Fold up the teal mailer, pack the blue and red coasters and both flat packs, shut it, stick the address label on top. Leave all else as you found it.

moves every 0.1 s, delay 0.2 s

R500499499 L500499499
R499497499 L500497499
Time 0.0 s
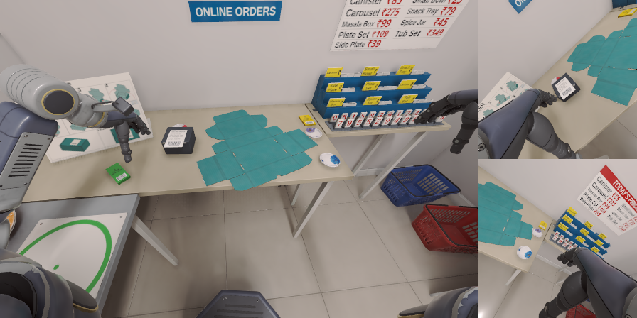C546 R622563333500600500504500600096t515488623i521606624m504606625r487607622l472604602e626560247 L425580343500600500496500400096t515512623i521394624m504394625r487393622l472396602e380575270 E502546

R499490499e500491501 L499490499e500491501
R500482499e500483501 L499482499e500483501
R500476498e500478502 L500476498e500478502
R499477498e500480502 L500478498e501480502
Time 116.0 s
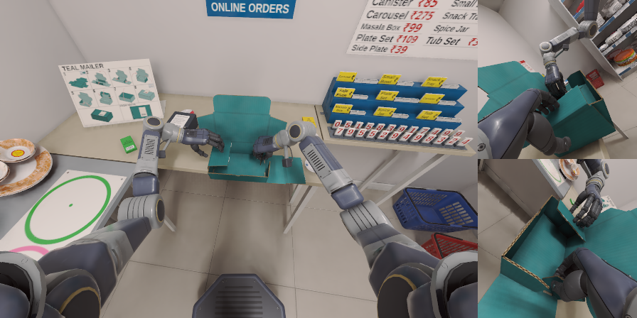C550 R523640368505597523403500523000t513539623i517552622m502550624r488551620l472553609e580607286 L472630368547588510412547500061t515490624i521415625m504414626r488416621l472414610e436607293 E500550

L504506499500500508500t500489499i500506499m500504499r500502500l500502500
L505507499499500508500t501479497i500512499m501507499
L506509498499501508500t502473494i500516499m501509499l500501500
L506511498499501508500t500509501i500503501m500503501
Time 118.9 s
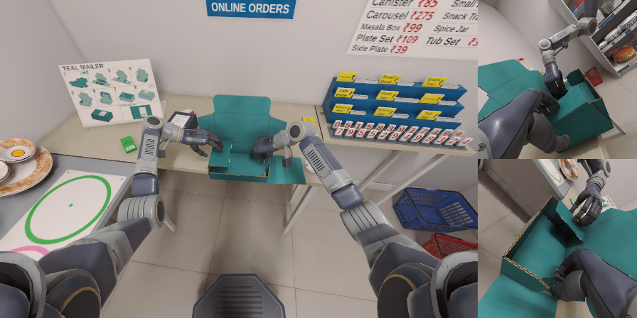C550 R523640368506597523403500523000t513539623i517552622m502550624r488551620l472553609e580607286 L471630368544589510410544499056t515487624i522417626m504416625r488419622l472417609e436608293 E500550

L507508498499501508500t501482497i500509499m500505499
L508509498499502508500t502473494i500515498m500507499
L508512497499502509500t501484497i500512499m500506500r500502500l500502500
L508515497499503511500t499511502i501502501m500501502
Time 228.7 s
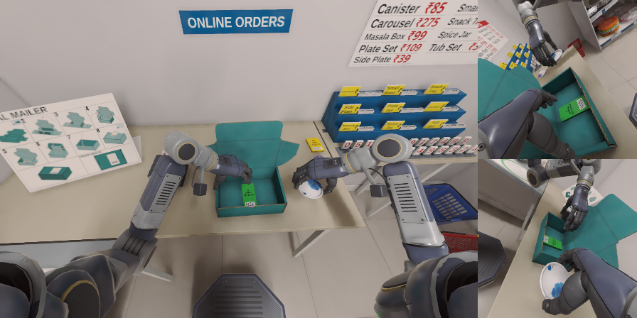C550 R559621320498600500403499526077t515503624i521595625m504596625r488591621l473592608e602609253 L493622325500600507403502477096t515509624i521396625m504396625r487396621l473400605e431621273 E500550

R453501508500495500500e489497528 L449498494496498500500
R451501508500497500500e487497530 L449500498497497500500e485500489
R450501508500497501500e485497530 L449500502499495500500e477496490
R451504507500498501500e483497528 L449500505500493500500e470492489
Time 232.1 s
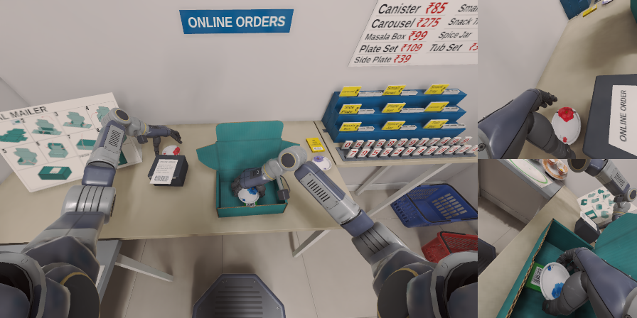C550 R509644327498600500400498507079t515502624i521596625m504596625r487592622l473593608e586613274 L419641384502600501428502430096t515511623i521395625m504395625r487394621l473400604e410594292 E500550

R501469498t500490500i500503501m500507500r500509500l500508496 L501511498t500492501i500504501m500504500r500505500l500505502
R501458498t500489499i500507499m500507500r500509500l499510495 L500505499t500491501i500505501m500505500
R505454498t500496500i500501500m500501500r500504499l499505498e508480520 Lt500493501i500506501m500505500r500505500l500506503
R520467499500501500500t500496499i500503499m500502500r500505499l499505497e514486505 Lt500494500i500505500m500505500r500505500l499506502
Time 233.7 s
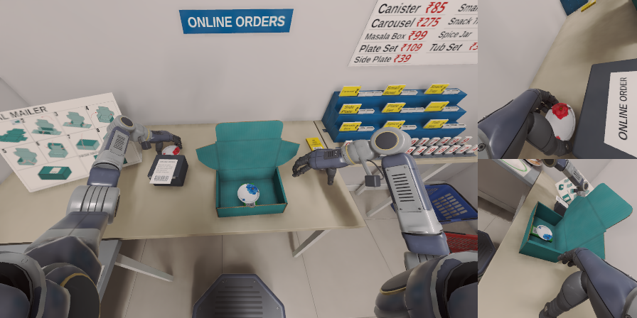C550 R565622332500600505406498535096t515488623i521606624m504606625r487606621l472605602e604607257 L419648385502600501428502430078t515498624i521405626m504404625r487409621l472408608e412595293 E500550

R524501534500518499500e506488514
R519501539500518499500
R518502539500518500500
R513505539501517500500
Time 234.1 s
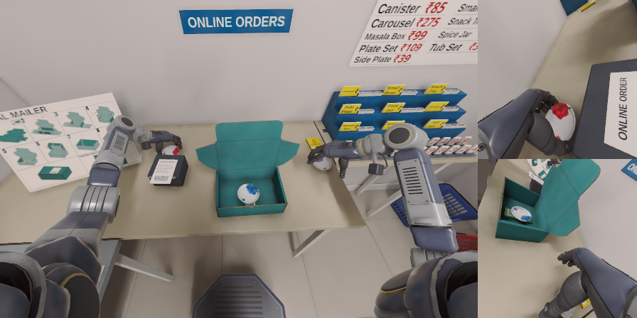C550 R577622342501600505418498557096t515488623i521606624m504606625r487606621l472605602e605604258 L419648385502600501428502430078t515497624i521405626m504404625r487409621l472408608e412596293 E500550

R509508540501517499500 L500498498
R507509540501518499500 L500492498
R506509540501518499500e494491523 L500485499
R505510540501518500500e493489525 L500478499
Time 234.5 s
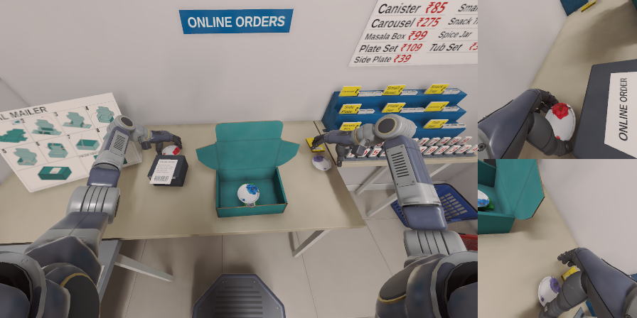C550 R585625362503600504439499579096t515488623i521606624m504606625r487606621l472605602e605600267 L419647384502600501428502430078t515497624i521405626m504404625r487409621l472408608e412596292 E500550

R506510540501518500500 L500475498
R506510540501518499500 L500483498
R506509541501518499500
R506509541501518499500
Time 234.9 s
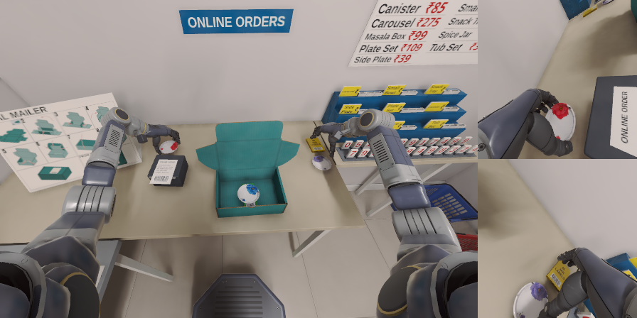C550 R588630380504600502463499593096t515488623i521606624m504606625r487606621l472605602e602596278 L419638384501600502428502430078t515497624i521405626m504404625r487409621l472408608e410594292 E500550

R505509538501516499500
R502505522501510499500
R499500506
hold
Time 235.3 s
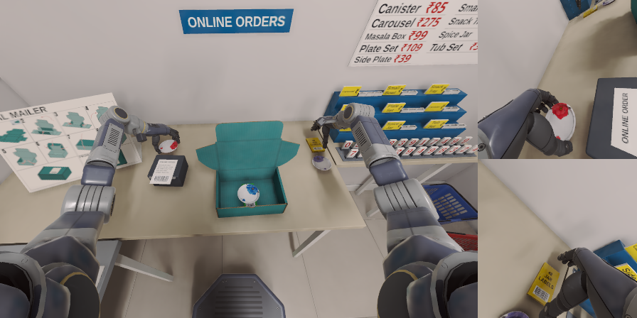C550 R591635396505600501487500599096t515488623i521606624m504606625r487606621l472605602e594589291 L419638384502600501428502430078t515497624i521405626m504404625r487409621l472408608e410594292 E500550

R499499499501500500500
hold
R499500499
hold
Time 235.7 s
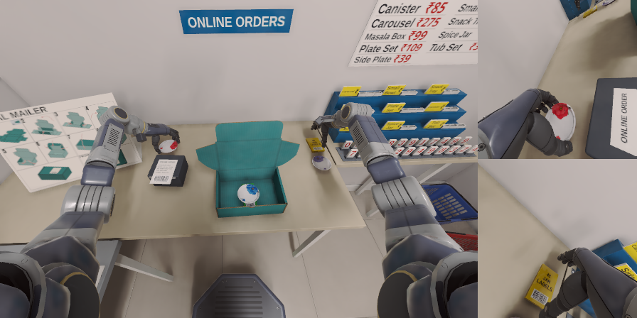C550 R591635397505600502489499599096t515488623i521606624m504606625r487606621l472605602e593589293 L419638384502600501428502430078t515497624i521405626m504404625r487409621l472408608e410594292 E500550

hold
L499498499
Lt499488500i500508501
hold
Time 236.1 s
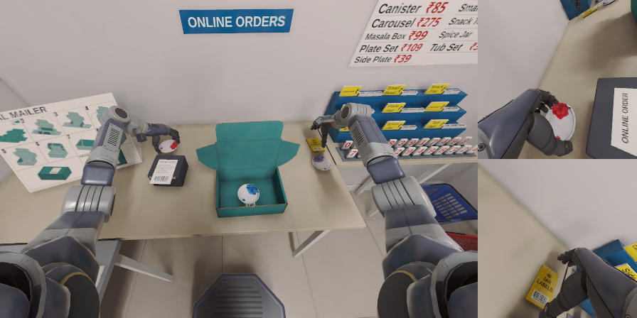C550 R591635397505600502489499599096t515488623i521606624m504606625r487606621l472605602e593589293 L419638384502600501428502430078t515497624i521405626m504404625r487409621l472408608e410594292 E500550

hold
R499511499500501500500 L502478497
R499523498500502500500 L504458494e491491500
R499525497 L509459483500502500500
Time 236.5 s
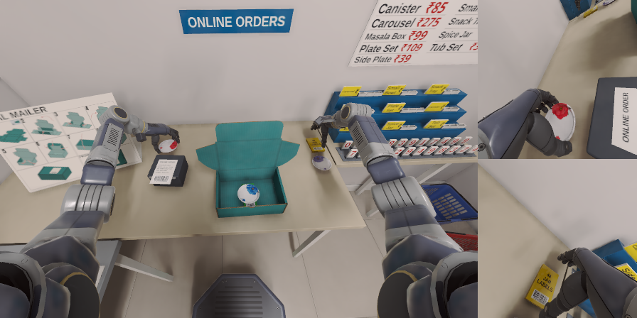C550 R591635397505600502489499599096t515488623i521606624m504606625r487606621l472605602e593589293 L419638384502600501428502430078t514498624i521405626m504404625r487409621l472408608e410594292 E500550

R500521498 L515472471500504500500t501487501i500507501
R500515499501500500500 L518483462500505500500
R500511498t500503501i500496501m500496500r500495500l500497502 L518491456500507500500
R499505498t500504501i500495501m500495500 L517497452499509499500
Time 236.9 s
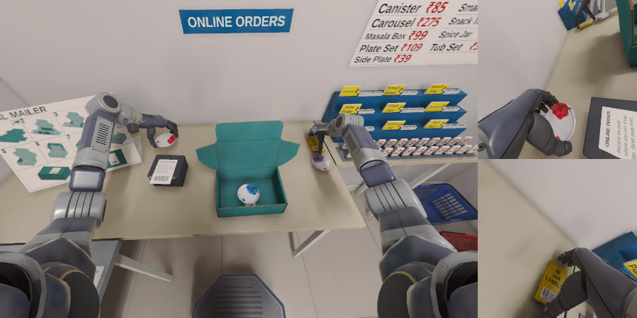C550 R591646397505600502490499600096t515488623i521606624m504606625r487606621l472605602e590592292 L424621376501600502426502433078t514498624i521405626m504404625r487409621l472408608e406595288 E500550

Rt500504501i500493501m500495500r500495500l500497502 L514500450499510499500e498520474
R500499499t500506501i500494500m500495500r500495500l500496502 L513501450499511500500
Rt500506500i500495500m500495500r500495500 L513502451499511500500
Ri500496500m500495500r500495500l500497501 L517502452499510499500
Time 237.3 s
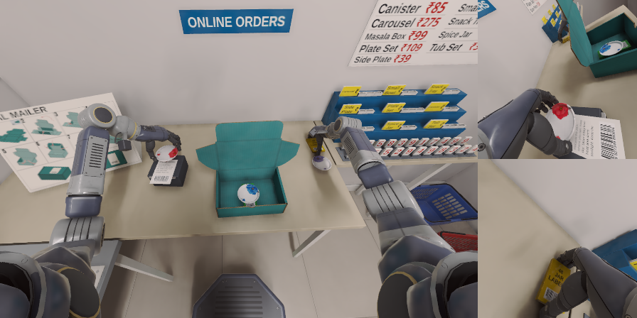C550 R591648397505600502490498600094t515491624i521600625m504601625r487601621l472602604e589593292 L430620357502600502419502442078t514497625i521405626m504404625r487409621l472408608e404605277 E500550

Rt500499500i500501500m500495500r500494500 L521503453500510499500
Rt500500501m500495500r500500501 L524503455500509500500
Rt500509501i500497500m500500501r500499500l500495503 L527503459499509500500e506512480
Rt500515502i500493501m500500501r500499500 L536501471499509500500e500504490
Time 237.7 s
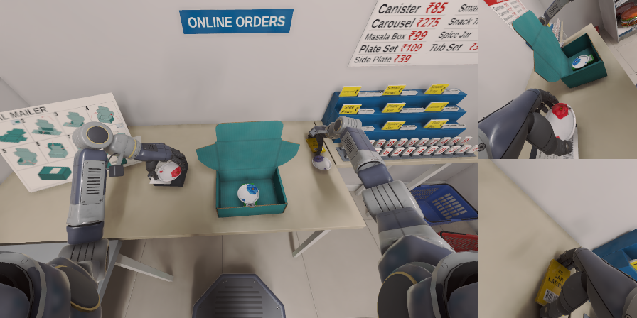C550 R591648397505600502490498600088t515493624i521596625m504596625r487596621l472597606e589593293 L437621336502600502411503455078t514497625i521405626m504404625r487409621l472408608e408614265 E500550

Rt500518502i500492501m500497500 L544499484499508500500e503501504
Ri500492501m500494499r500497500 L549499491499508499500t502488500m499505500e508500512
L550499493500508499500
Rm500495500r501496501 L550499497500506500500
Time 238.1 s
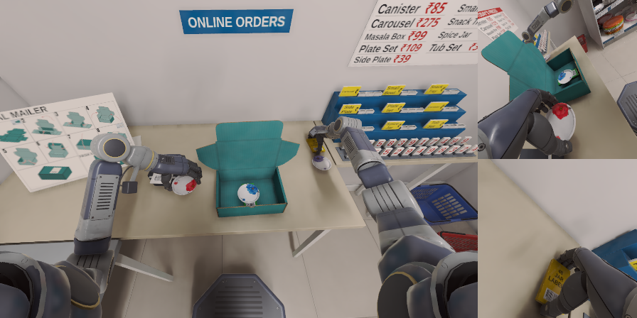C550 R591648398505600502490498600085t515496624i521595625m504597626r487597621l472592608e589593293 L456621323501600501405502468078t515497625i521405626m504404625r487409621l472408608e410618261 E500550

L550500501500503500500
L550501504500502499500
L549501505500502499500
Rt499515501r500498500 L549502505t499488500
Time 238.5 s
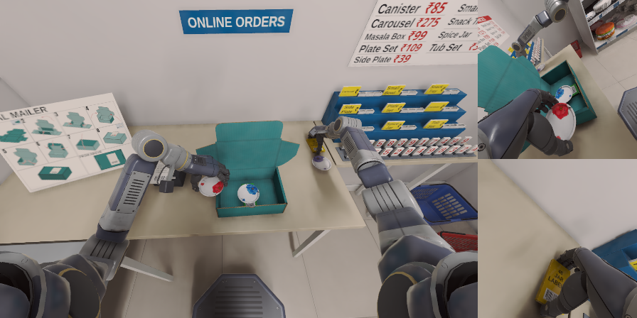C550 R591648397505600502490498600085t515496624i521595625m504596625r488596622l472592608e589593293 L478621323501600500403501476078t516497625i521405626m503404625r487409621l472408608e415617269 E500550

L548504505501501499500
L546511506501501499500
R499498499 L541519506
R499492499 L524532503
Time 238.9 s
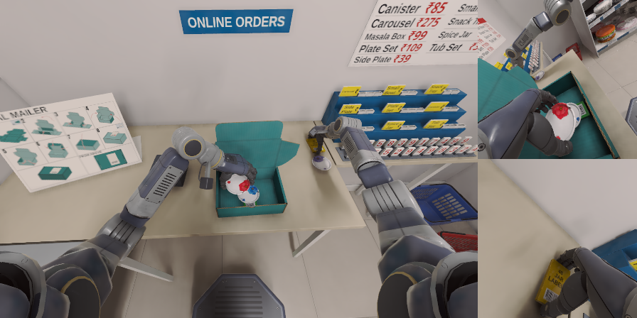C550 R591648397505600502490498600085t515496624i521595625m504596625r488596622l472592608e589593293 L498622325502600500402502478078t515497624i521405626m503404625r487409621l472408608e423614280 E500550

R499485499e505493501 L506540500
R499477498 L498533499
R498473498 L497519499
R499482498 L498508500
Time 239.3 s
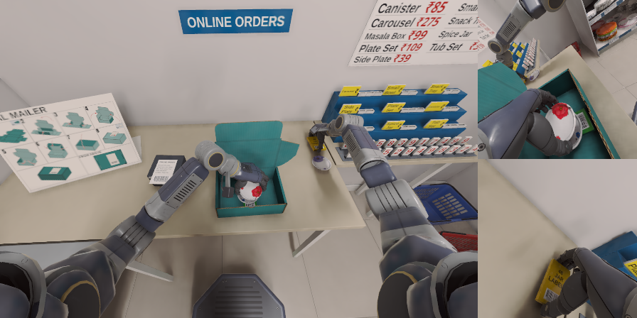C550 R591644397505600502490498600084t515496624i521595625m504596625r487596622l472592608e590592292 L509637326502600500402502479078t515497624i521405626m503404625r487409621l472408608e428617279 E500550

R500494499 L499502500
hold
hold
hold
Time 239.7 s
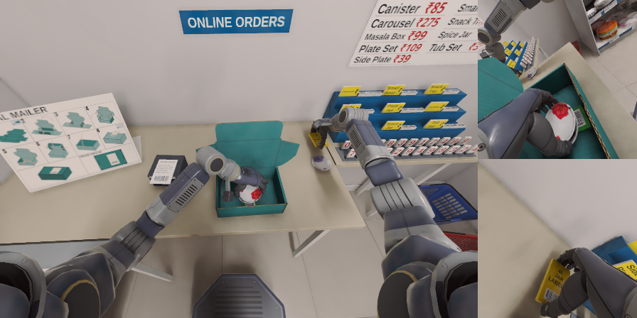C550 R591638397505600502491498600084t515496624i521595625m504596625r487596622l472592608e592590292 L509641327502600501402502479078t515497624i521405626m503404625r487409621l472408608e428619276 E500550

hold
R498498498
R498498498 L498499499
Lt499488500m501505500
hold
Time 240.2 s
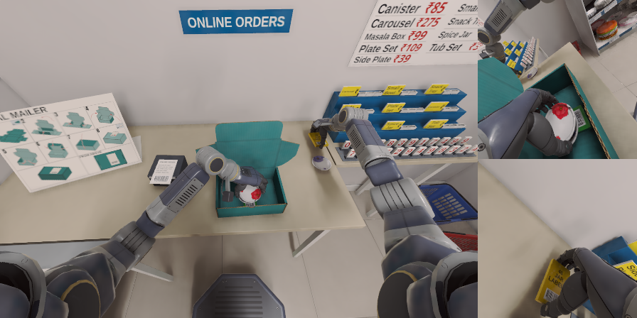C550 R591638397505600502490498600084t515496624i521595625m504596625r487596622l472592608e592590292 L509641327502600501402502479078t515497624i521405626m503404625r487409621l472408608e428619276 E500550

hold
R494479488500494500500 L499500498t500494500i500504500m500503500
R489462477500488500500 Lt501500500i500499500m499500500
R490466468500485500500 Lt501501500i500498500m499498500r500498500l500499499
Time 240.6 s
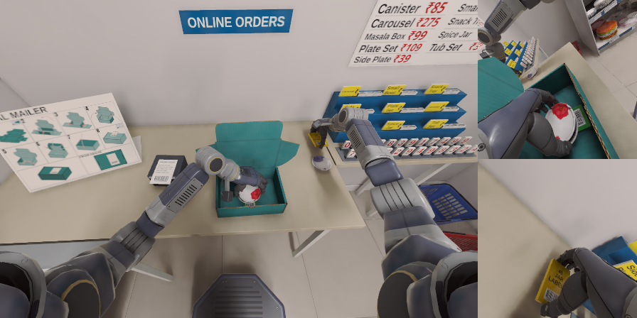C550 R590637396505600502489499599084t515496624i521595625m504596625r487596622l472592608e592590292 L509641327502600501402502479078t514498624i521405626m504404625r487409621l472408608e428619276 E500550

R490479462500483500500e517507478 L499497499t500502500i500497500m500497500r500497500l500497499
R492488459500482500500 L499488499t500503500i500498501m500496500r500495500l500496498
R493494457499482501500 L500477499500500501500t500510500i500494500m500493500r500488500l500491496
R493497456499482501500 L500465499t500511499i500494498m500493500r500490500
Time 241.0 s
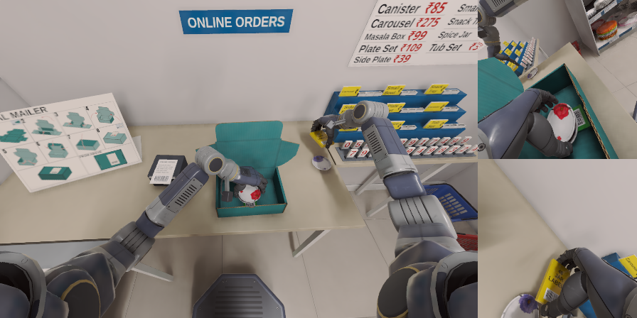C550 R586625383505600504466498594084t515496624i521595625m504596625r487596622l472592608e600592283 L509640327502600501402502479084t515500624i521402626m503401625r487407621l472406607e428619276 E500550

R493497455499481500500 L497458498t500497501i500503500m501505500r500507500l500506502
R492496455499481500500e507509475 L481467495499498500500t500486501i500510500m501512500
R491496455499482500500e506508476 L464482492499495500500i500507499m500512500r500512500
R488497456499482500500e503509478 L455491491500493500500t500491499i500505498m500512500r500512500l500510501
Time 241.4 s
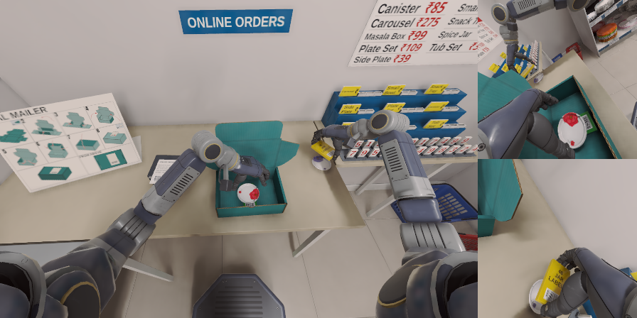C550 R583623364503600505441498581084t515496624i521595625m504596625r487596622l472592608e603599271 L507625326501600501402501478089t515505625i521403627m504400625r487404622l472406607e428614283 E500550

R484497457500481500500e501509480 L452493491500493501500t500492499i500508499m500512500r500512500l500512501
R482498458499481500500 L451494491500493501500t500489500i500512500m500512500r500511500l500505500
R479498460499481501500t499514501m501495500r500497501 L452495491499493501500t500489500i500512500m500511500r500505500l500504500
R473498467499482501500 L452495491499493501500t500497500i500505500m500505500r500503500
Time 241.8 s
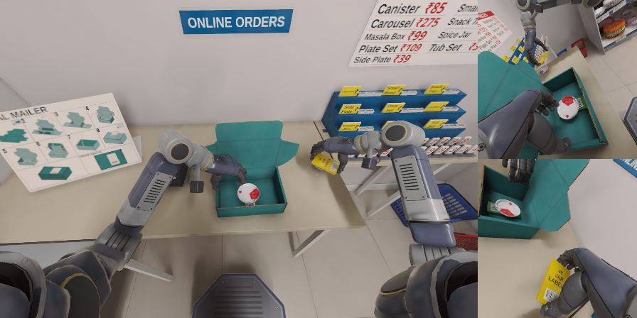C550 R578622345502600506421498562084t515496624i521595625m504596625r487596622l472592608e605603261 L488620323501600501405501468061t515491624i521413625m504416625r487420622l473420609e421617275 E500550

R466498474499482500500 L451495491500493501500t500498500i500505500m500503500e488504478
R459498480499481500500 L451495491500493501500t500499500i500502500
R456498484500482500500e496499512 L455495492499493501500t501493499i500504499m500502499e488500482
R454499488500485500500r500498500e495499515 L473497495t500498500i500501500m500501500e490498490
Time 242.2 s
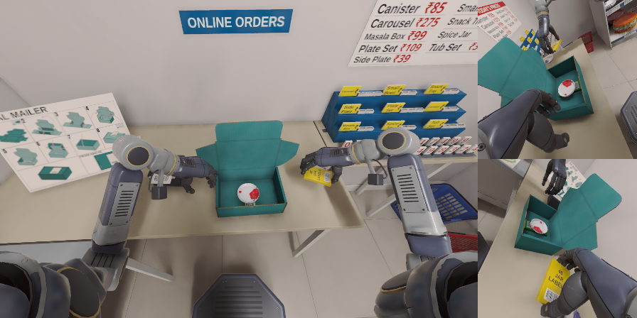C550 R565621332500600506407498538084t515496624i521595625m505596625r487596622l472592608e603607256 L466618319500600501409501458045t515484624i521423625m504424625r487424622l473422609e416620264 E500550

R453499491500487500500e493500519 L491499497t500495500i500504500m500502500e495498497
R451500494500490501500e490500521 L500500499500500500500t500502500i500500501m500500501
R449501496500494501500e488500523 Li500499500m500499500
R448501497500495500500
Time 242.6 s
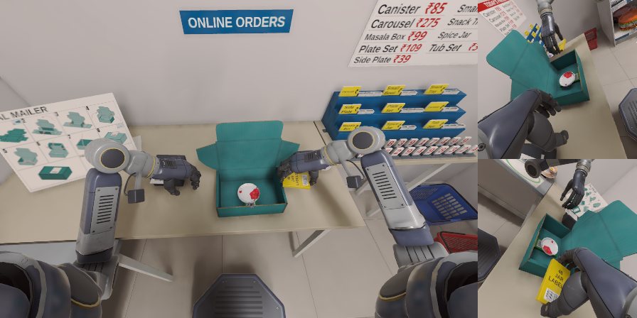C550 R545621328500600506401499516084t515496624i521595625m505596625r487596622l472592608e601607263 L457617317500600500412500453038t515479624i521427625m504426625r487424622l473422609e413620259 E500550

R448502497500495500500
R449507498500496501500
R453514498
R468527499e485508504
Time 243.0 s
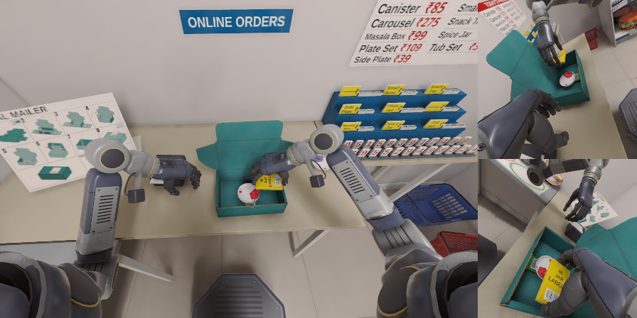C550 R524622327499600505400499508084t515496624i521595625m505596625r487596622l472592608e595606274 L457617317500600500412500453042t515482624i521425625m504425625r487424622l473422609e413620259 E500550

R483536499
R493530499
R499518499
R501508499t501514502
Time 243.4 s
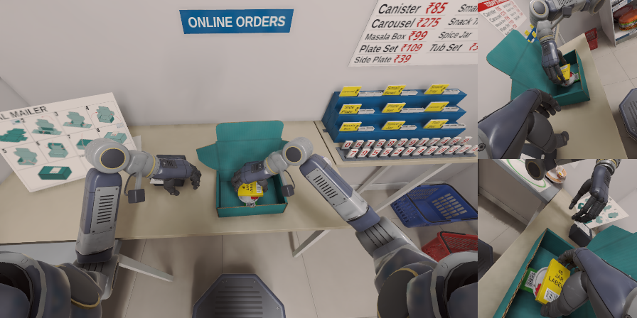C550 R509635326499600505400498507084t515496624i521595625m505596625r487596622l472592608e588610276 L457617317500600500412500453042t515482624i521425625m504425625r487424622l473422609e413620258 E500550

hold
hold
hold
L500499499
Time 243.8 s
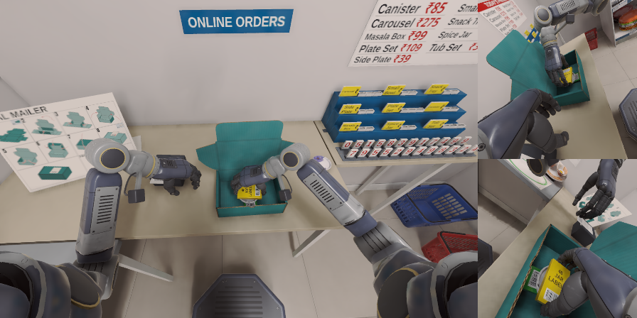C550 R508638326498600505400498507084t516496624i521595625m505596625r487596622l472592608e587612274 L457617317500600500412500453042t515482624i521425625m504425625r487424622l473422609e413620259 E500550

hold
R502500500 L501499499
hold
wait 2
Rt499507501i500496501m500498500r500499500
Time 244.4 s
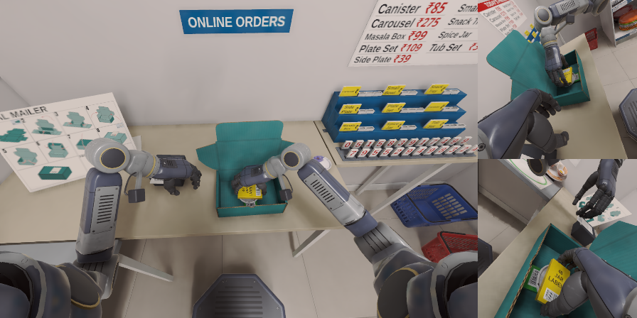C550 R509638327498600505400498507085t516496624i521595625m505596625r487596622l472592608e587612274 L457617317500600500412500453042t515482624i521425625m504425625r487424622l473422609e413620259 E500550

Rt500501500i500499500m500499500r500499500
Rt500499500i500501500m500501500r500501500l500501500
Rt500498500i500503500m500503500r500503500l500503499
Rt500497500i500504500m500504500r500505500l500504498
Rt500495499i500504500m500507500r500507500l500508496
Rt500495499i500505500m500507500r500507500
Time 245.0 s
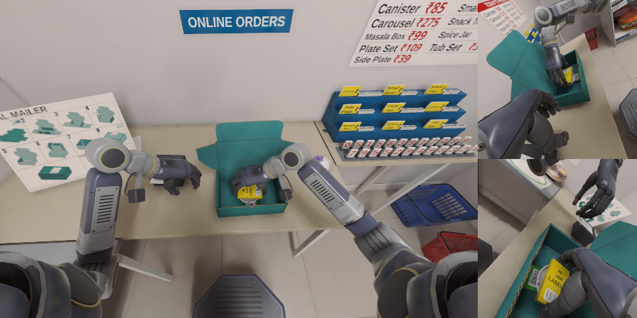C550 R509638327498600505400498507090t515493624i521598625m504598625r487598622l472594607e587612274 L457617317500600500412500453042t515482624i521425625m504425625r487424622l473422609e413620259 E500550

Ri500505499l500507497
Rl499506497
Rl499505497
hold
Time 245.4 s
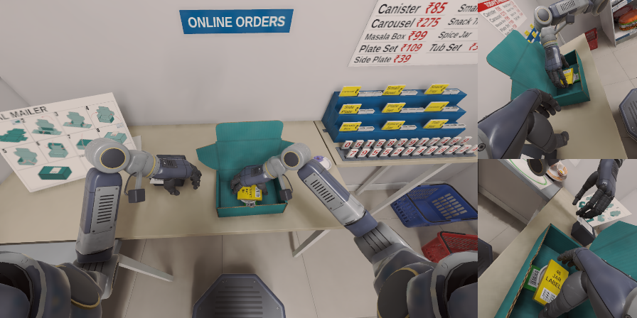C550 R509638327498600505400498507096t515487623i522604625m504606626r487606622l473601604e587612274 L457617317500600500412500453042t515482624i521425625m504425625r487424622l473422609e413620259 E500550

hold
R501494499
R501481499
R500468499t500508502i499489501m500493500r500493500l500493504
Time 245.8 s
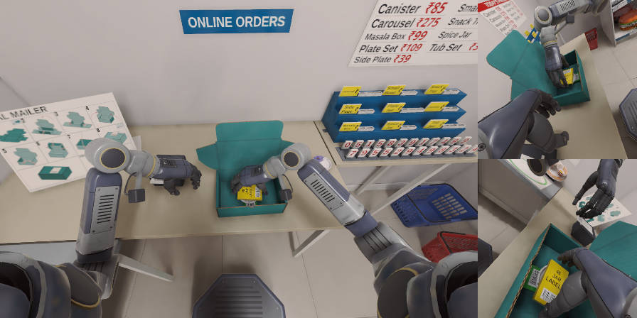C550 R509638327498600505400498507096t515487623i522605624m504606625r487606622l473601604e587612274 L457617317500600500412500453042t515482624i521425625m504425625r487424622l473422609e413620259 E500550

R500458499t500512502i499485501m500488500r500489500l500489505
R500461498t500513501i500487500m500489500r500489500l500488504
R500480499t500511500i500489500m500488500r500489500l500488502e503488512
R500495499t499509500i500488500m500488500r500489500l500488500
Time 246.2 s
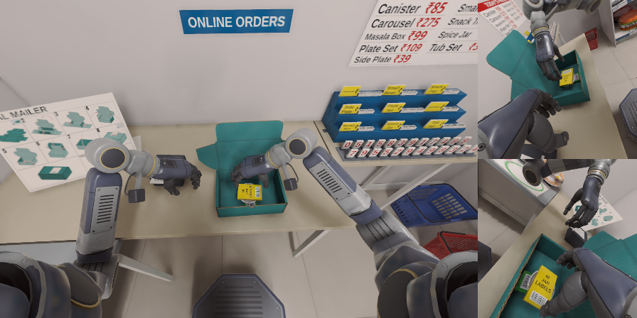C550 R509623327498600506400498507082t516497625i521592626m504597625r487597622l473592608e588607280 L457617317500600500412500453042t515482624i521425625m504425625r487424622l473422609e413620259 E500550

Rt499511500i500488500m499488500r500489500l499497500
Rt500510500i500495500m499488500r500489500l499497500
Rt500509500i500496500m500495500r500494500
Rt500498500i500499500r500494500
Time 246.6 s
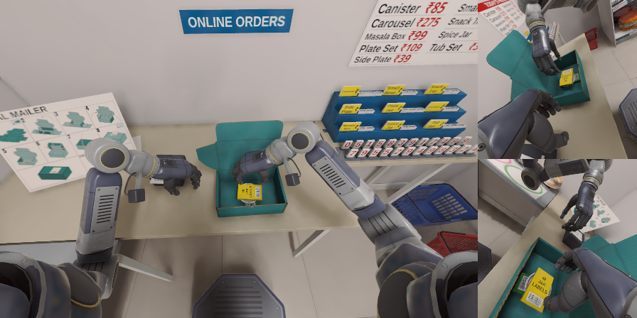C550 R509620326498600505400498507058t515508625i521579625m504584626r487585622l473580609e589604282 L457617317500600500412500453042t515482624i521425625m504425625r487424622l473422609e413620259 E500550

Rt500502499i500495499m500498499
Ri500499500m500497500
R500500499t500505500
Rt500504500i500499500m500499500
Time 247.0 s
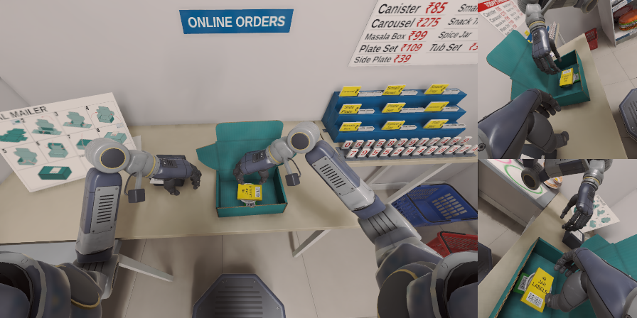C550 R509620327498600505400498507048t515513625i521575625m504578625r487577622l472578610e589605282 L457617317500600500412500453042t515482624i521425625m504425625r487424622l473422609e413620259 E500550

Rt500502500i501500500
hold
Ri500501500 B494497501
B482492504
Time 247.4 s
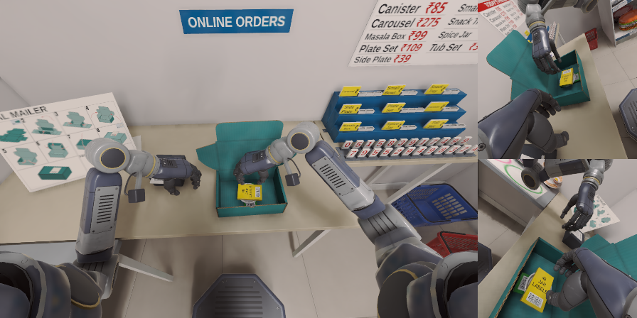C550 R509620327498600505400498507041t515518624i521574625m504575625r487576622l472578610e589605282 L457617317500600500412500453042t515482624i521425625m504425625r487424622l473422609e413620259 E500550

R502499497 B469487506
R503497494501500500500 L503497494 B459482508
B451479510
B447477511
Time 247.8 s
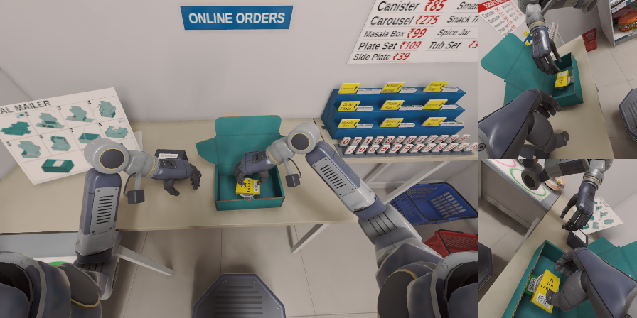C550 R509621325499600505400498507041t515519624i521575625m504575625r487576622l472578610e589605282 L457617316500600499412500453042t515482624i521425625m504425625r487424622l473422609e413620259 E500550

B447477511
B450478510
B457481509
B466485507
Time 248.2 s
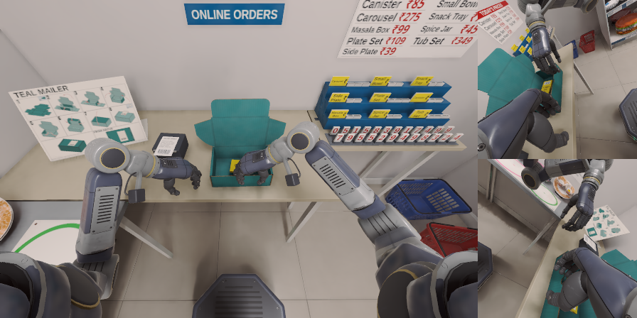C550 R509620327499600506400498507041t515518624i521575625m504575625r487576622l472578610e588605286 L457616318500600500412500453042t515482624i521425625m504425625r487424622l473422609e412620263 E500550

B478491504
B491496502
hold
hold
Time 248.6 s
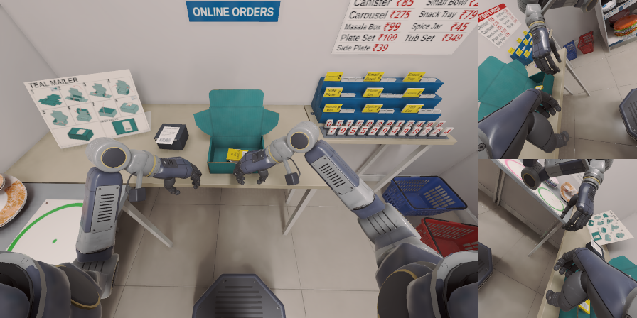C550 R509620328498600506400498507041t515518624i521575625m504575625r487576622l472578610e588605285 L457616319500600500412500453042t515482624i521425625m504425625r487424622l473422609e412620261 E500550

hold
hold
hold
hold
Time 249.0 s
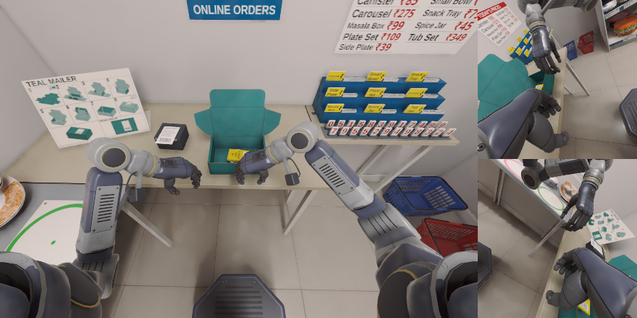C550 R509621327499600505400498507041t515518624i521575625m504575625r487576622l472578610e589604282 L457617317500600500412500453042t515482624i521425625m504425625r487424622l473422609e413620258 E500550

hold
hold
hold
R503491510501507502500t500502500i500498500m500498500r500498500l500498500 L507501520500503500500t500497500i500503500m500503500r500504500l500502500
